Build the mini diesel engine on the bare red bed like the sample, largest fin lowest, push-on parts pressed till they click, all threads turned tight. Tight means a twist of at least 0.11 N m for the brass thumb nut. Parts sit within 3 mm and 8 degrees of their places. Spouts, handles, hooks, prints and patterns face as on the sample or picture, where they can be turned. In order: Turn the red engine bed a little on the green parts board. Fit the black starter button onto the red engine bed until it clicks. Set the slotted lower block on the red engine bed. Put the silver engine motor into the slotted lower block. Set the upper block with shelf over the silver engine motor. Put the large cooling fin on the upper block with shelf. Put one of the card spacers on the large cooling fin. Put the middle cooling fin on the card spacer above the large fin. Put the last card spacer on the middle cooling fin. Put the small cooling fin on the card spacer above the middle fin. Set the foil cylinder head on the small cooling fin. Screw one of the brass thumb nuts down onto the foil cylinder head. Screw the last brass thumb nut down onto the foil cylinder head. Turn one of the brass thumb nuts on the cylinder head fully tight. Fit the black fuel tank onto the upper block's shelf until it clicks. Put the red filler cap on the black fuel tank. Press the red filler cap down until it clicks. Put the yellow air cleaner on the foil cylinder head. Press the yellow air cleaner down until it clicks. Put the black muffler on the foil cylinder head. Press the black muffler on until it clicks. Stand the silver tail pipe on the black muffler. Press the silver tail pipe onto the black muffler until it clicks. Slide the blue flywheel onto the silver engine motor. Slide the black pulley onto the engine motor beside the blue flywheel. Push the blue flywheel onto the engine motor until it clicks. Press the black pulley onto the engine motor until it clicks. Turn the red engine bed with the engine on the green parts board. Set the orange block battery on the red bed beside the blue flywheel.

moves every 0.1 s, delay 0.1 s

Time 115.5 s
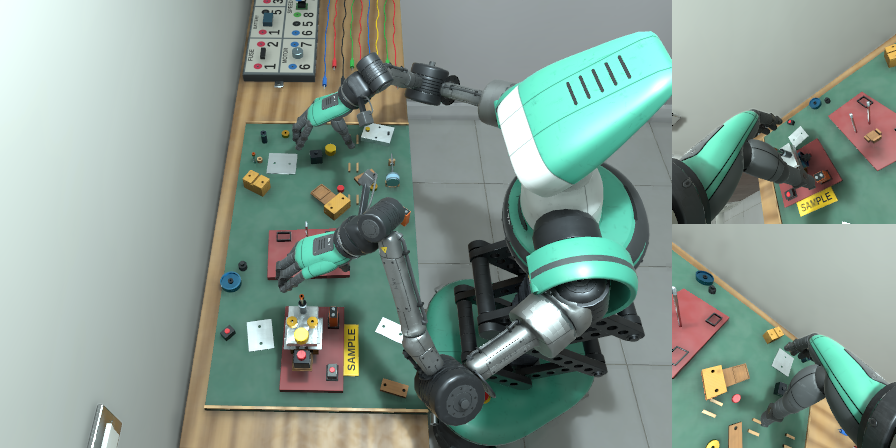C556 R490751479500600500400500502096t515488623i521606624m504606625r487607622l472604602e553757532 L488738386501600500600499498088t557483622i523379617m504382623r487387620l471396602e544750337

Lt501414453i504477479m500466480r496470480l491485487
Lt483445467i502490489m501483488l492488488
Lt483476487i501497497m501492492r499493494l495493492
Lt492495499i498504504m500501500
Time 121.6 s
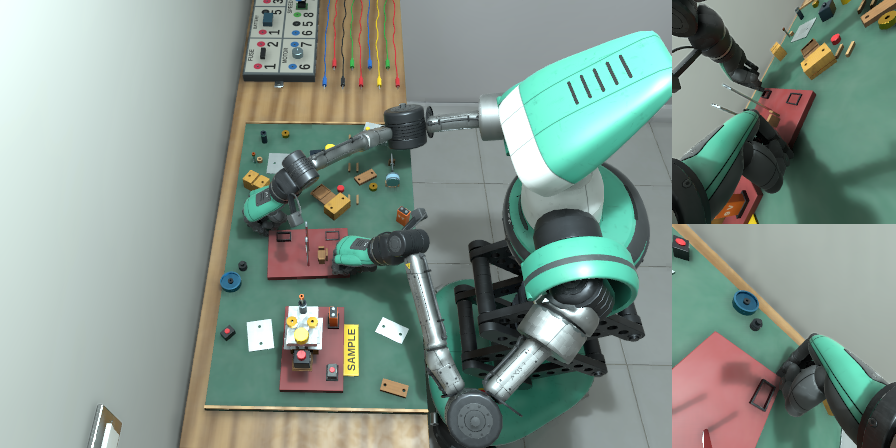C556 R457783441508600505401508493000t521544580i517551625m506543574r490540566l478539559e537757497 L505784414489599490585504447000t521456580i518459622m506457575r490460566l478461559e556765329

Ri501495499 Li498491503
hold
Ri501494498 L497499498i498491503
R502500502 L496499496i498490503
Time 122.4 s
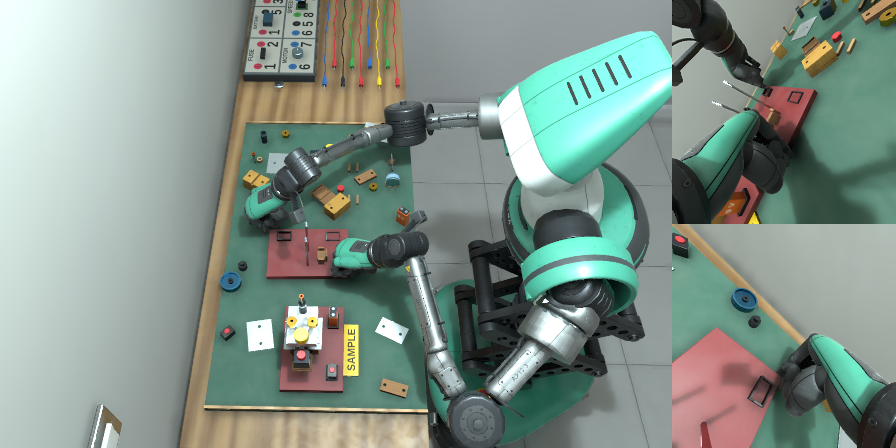C556 R458782443507600504401508492000t521544580i517552626m506543574r490540566l478539559e538758500 L504785412489599490585504447000t521457580i518459622m506457575r490460566l478461559e558764327

R512501511i501491497 L491498489i497485505
R512501510 L490499489i497483505
R513502510 L489499490i497482505
R514502509i502488496 L489500490i496481506
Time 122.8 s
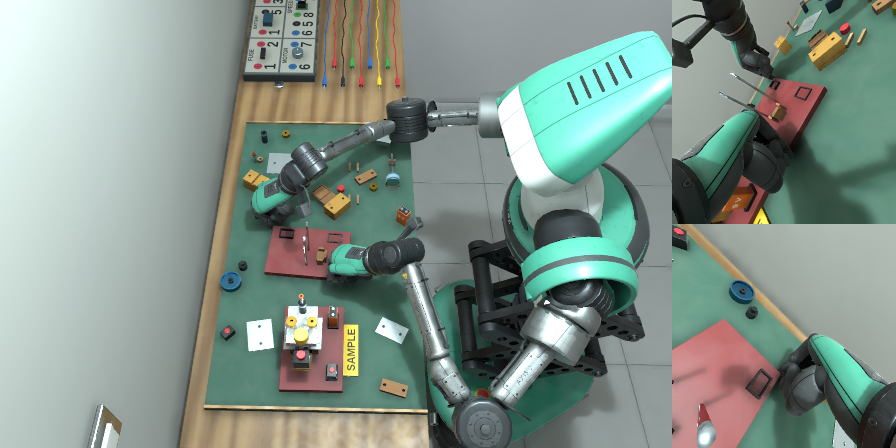C556 R461782447507600504401507493000t521544580i516555626m506543574r490540566l478539559e539759505 L501784408489599490585504447000t521456580i518459622m506457575r490460566l478461559e559763325

R514502507i502487496 L488500490i496481505
R514502506i502486496 L488500491i496481505
R515501506i502485495 L487500491i496479506
R516502506i503480493 L487500491i496479506
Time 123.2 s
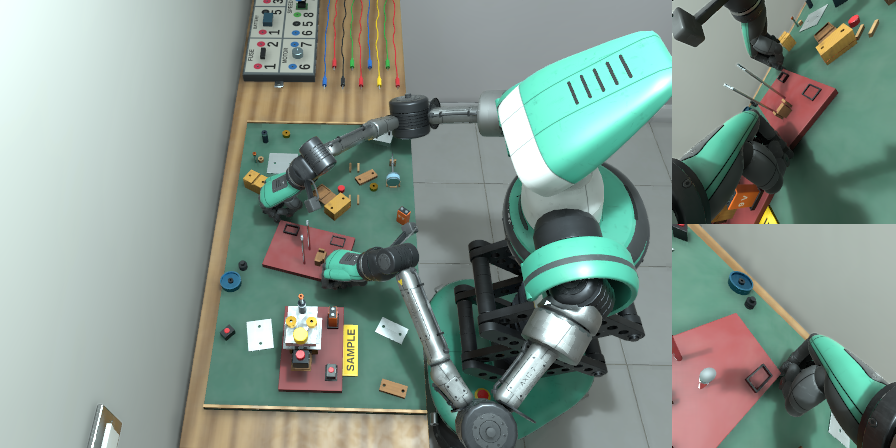C556 R465782450507600504400507493000t521544580i516557627m506543574r490540566l478539559e541761509 L498784405489599490585504447000t521457580i518458622m506457575r490460566l478461559e561762324

R516502505i504477492 L487500492i496476506
R516502504i505474491 L487500494i495472507
R517502503i505474490 L490500496i499500500
R516498503i502491496 L492498495i501508498
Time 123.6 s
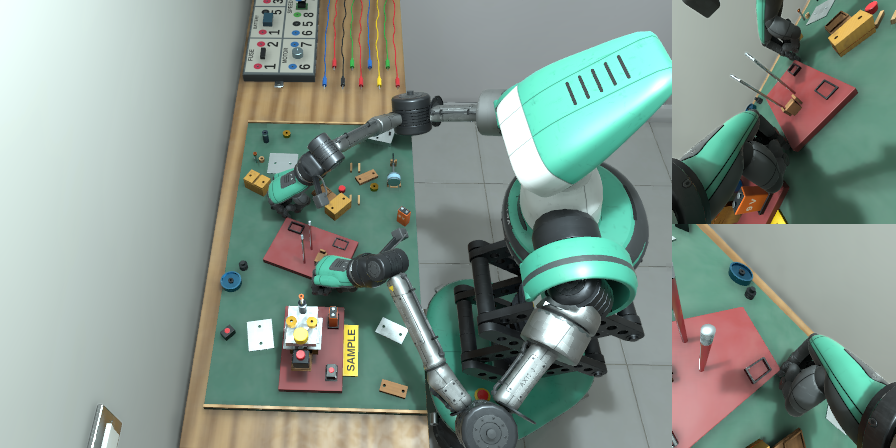C556 R471783452508600504401508493000t521544580i518541622m506543574r490540566l478539559e544763514 L493785402489599490585504447000t521456580i515435628m506457575r490460566l478461559e560762324

R514499504i500501501 L492499495i502513497
R512500504i499504502 L490500496i501509498
R512500504i499504501 L490500497i501505499
R510499502 L492499498
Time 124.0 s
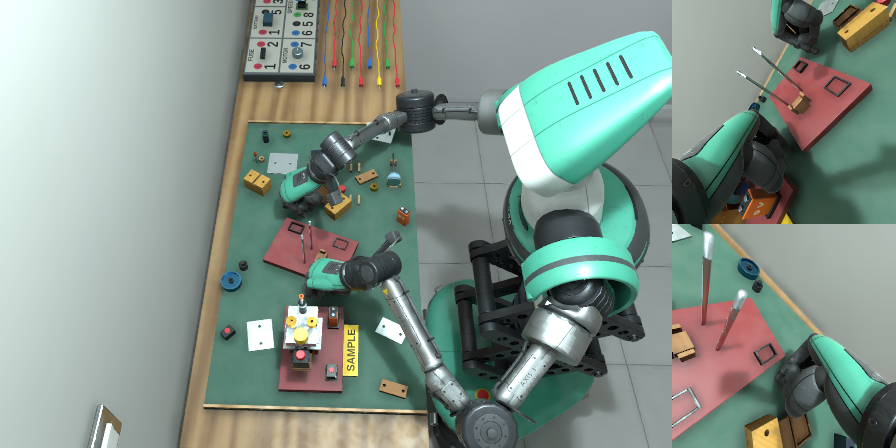C556 R476783454508600505401508493000t521543580i518543623m506543574r490540566l478539559e546765517 L490785400489599490585504447000t521456580i517449626m506457575r490460566l478461559e560762324

R508499501i500502501 L495499499i500503499
L498500499
R501500501 L500500499
R498499502i499502501 L502499497
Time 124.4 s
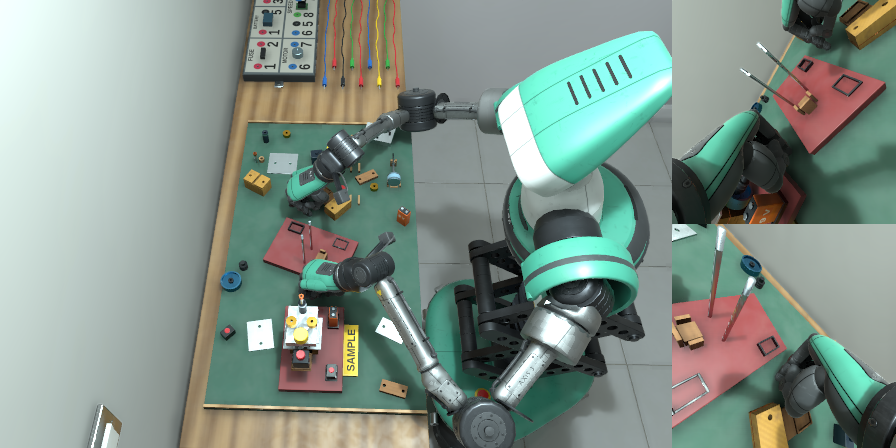C556 R479783454508600505401508493000t521544580i518545624m506543574r490540566l478539559e547765518 L488784399489599490585504447000t521456580i517452625m506457575r490460566l478461559e559762324

R497498504i499502501 L503497497
R498493503 L503494497
R499490502 L502491498
R500492501 L501492499
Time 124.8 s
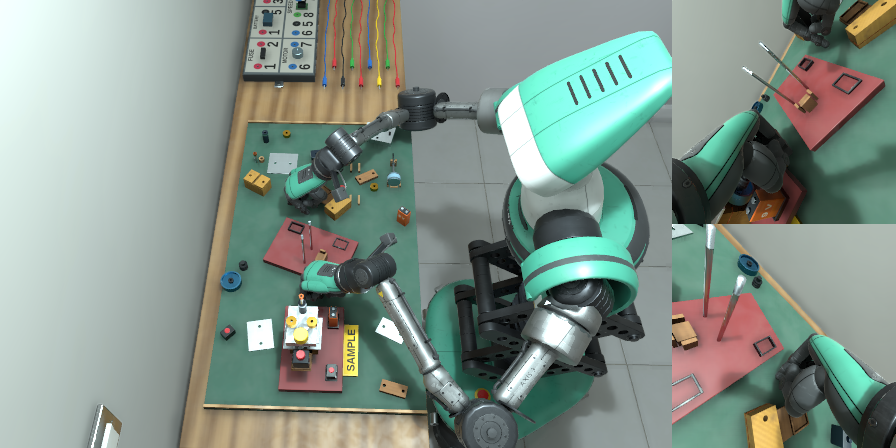C556 R478781456508600505401508493000t521544580i517547624m506543574r490540566l478539559e546764518 L488783398489599490585504447000t521456580i517452624m506457575r490460566l478461559e560761323

hold
hold
hold
R499493499 L504492502
R498486496500499500500 L509486507
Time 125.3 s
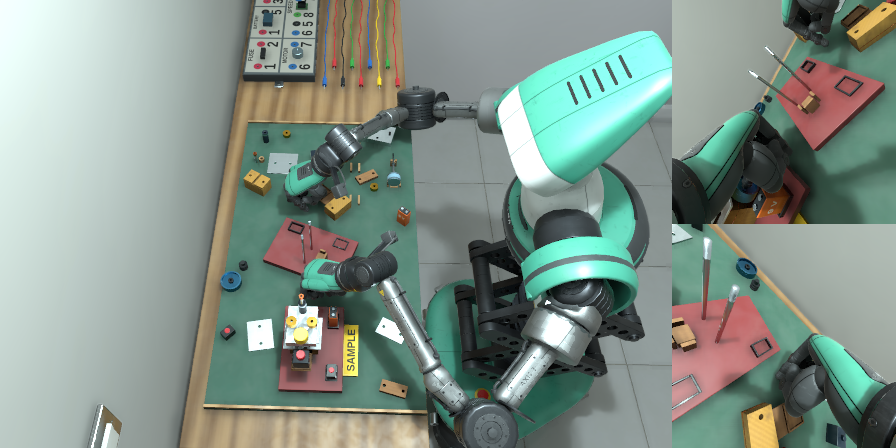C556 R478780456508600505401508493000t521544580i517548624m506543574r490540566l478539559e546763518 L489781398489599490585504448000t521456580i517452624m506457575r490460566l478461559e560761323

R493482486499495501500e491488491 L520484518500501500500
R488485476499489501500 L531487529500504500500
R483489467499481502500 L535489536499514499500
R480493462498476502500 L533492538497524499500
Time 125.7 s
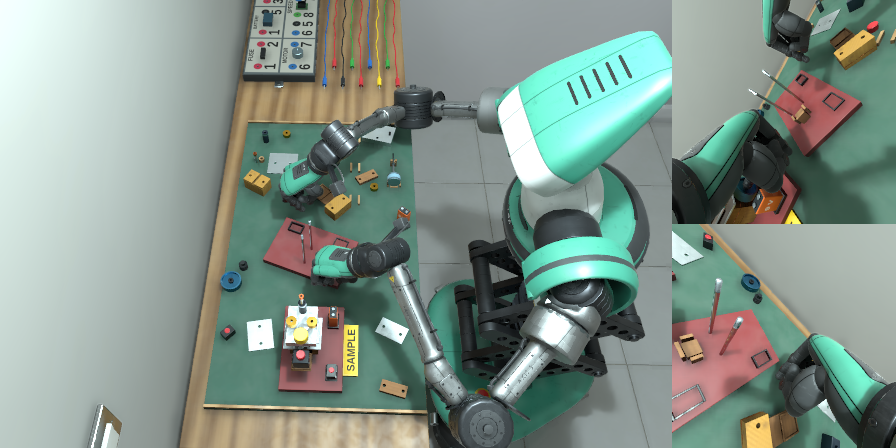C556 R474773449507600505402507482000t521544580i517548624m506543574r490540566l478539559e541759512 L498775407488599490583505444000t521456580i517452624m506457575r490460566l478461559e556760327

R478495460497474503500 L525497542497530499500e484499517
R478497459497473503500 L516501546497531499500
R478500459497472503500 L506505548497530499500
R479502460497474502500 L499508546498528500500
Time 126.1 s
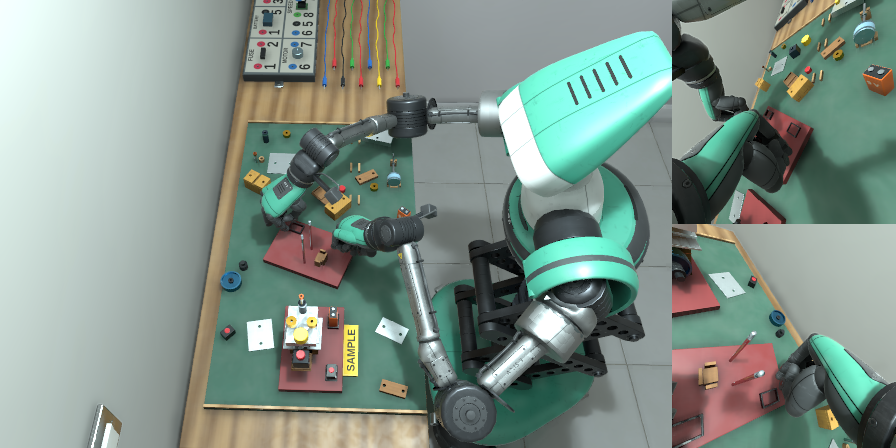C556 R465772432502600503415504447000t521544580i517548624m506543574r490540566l478539559e537755499 L507774424486599491553500415000t521456580i517452624m506457575r490460566l478461559e548761336

R481506465497480502500 L496511534499518500500
R484509471498487502500 L497512521500508500500
R491513482498493501500 L499508509
R496513492499498501500
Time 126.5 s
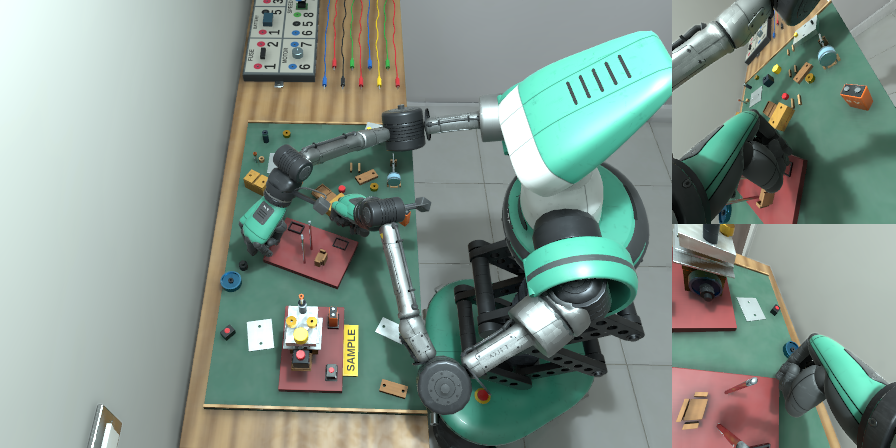C556 R458775419500600501431501427000t521544580i517548624m506543574r490540566l478539559e535752487 L506779437484598493533498406000t521456580i517452624m506457575r490460566l478461559e544762344

R499510499
hold
hold
hold
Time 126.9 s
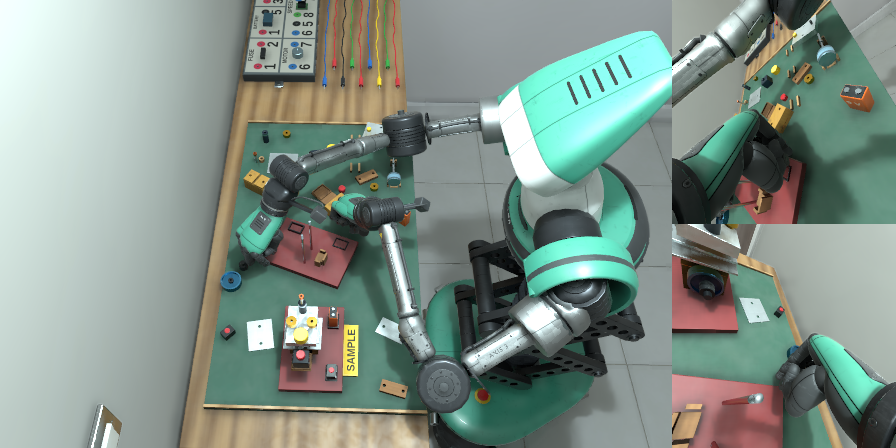C556 R457778418499600500432500427000t521544580i517548624m506543574r490540566l478539559e536754487 L506779437484598493534499406000t521456580i517452624m506457575r490460566l478461559e544763344

hold
R501503500 L500503501501501500500
R501506499 L500506501
R501509499500499501500 L500509501
R500509500 L500509500
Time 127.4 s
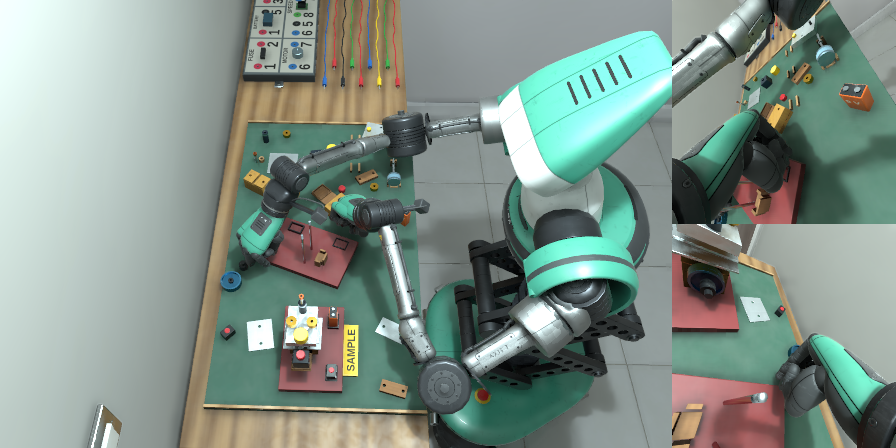C556 R458779418499600500432500427000t521544580i517548624m506543574r490540566l478539559e536755487 L505781438484599494533500405000t521456580i517452624m506457575r490460566l478461559e545764344

R501508502500500500500 L500508499
R501506503 L499506497
R502504504 L499504496
R502501505 L499502495
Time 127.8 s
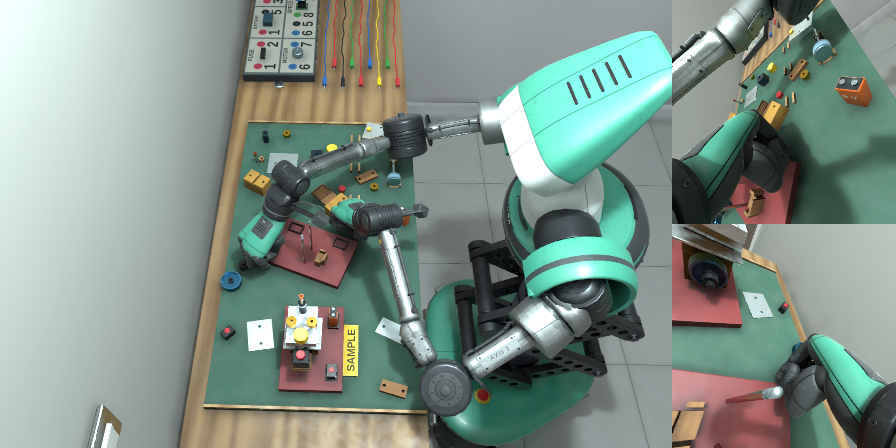C556 R458783418499600500432499427000t521544580i517548624m506543574r490540566l478539559e536757488 L505784437484599494533500405000t521456580i517452624m506457575r490460566l478461559e546765342

R501500506500503500500 L500500494500503500500
R501499506500506500500 L501499493500506500500
R500500506500507500500 L502499492500507500500i500501500
R499500507500507500500 L502500492500507500500i500502499
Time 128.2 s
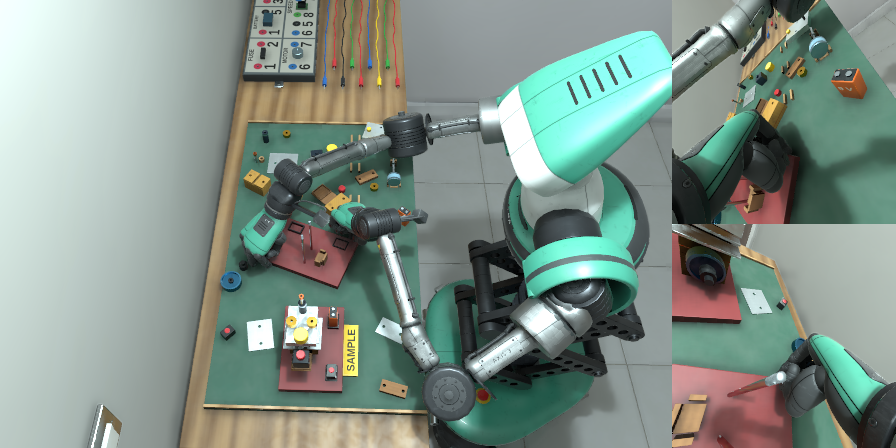C556 R458783420499600500428499430000t521544580i517550625m506543574r490540566l478539559e537758491 L505784435484599495527500404000t521456580i517449626m506457575r490460566l478461559e547765340

Ri500498499
R499500504500502500500
Ri501496499 Li501507498
Ri501494498 Li501508498
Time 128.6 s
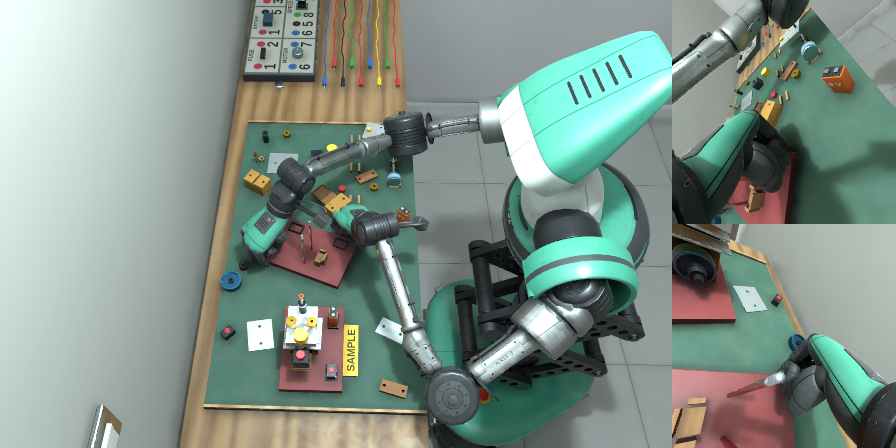C556 R458783421499600500425499434000t521544580i516554626m506543574r490540566l478539559e537758492 L506784434484599497522501403000t521456580i516446626m506457575r490460566l478461559e548765339

R500500502i501493498 L499500496i501509498
R501500503 L498500495i502510497
R502500505i501491497 L497500493
R503499506 L496499492499500500500i502511496
